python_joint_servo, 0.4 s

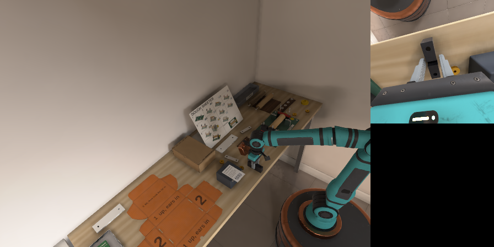R joints -4 -14 120 0 74 23, 504 29 38, 0 0 -100, 33 94 0, 35. Base. Camera 349 1047 1269, 39 -66 -64, -90 -41 -13
arm.servo_j([-0.065, -0.241, 2.088, 0.001, 1.293, 0.406])
arm.gripper.move(0.035)
base.move(0.000, 0.000, 0.000)

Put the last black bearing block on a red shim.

arm.gripper.move(0.017)
